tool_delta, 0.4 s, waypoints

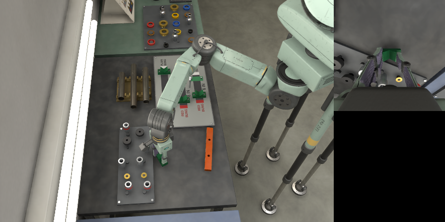R -29 1137 629, 0 100 0, 49 0 -87, 34. Base. Camera 1165, -1 80 60, 100 1 0

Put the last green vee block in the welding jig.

R528503441500500500466 B500500500
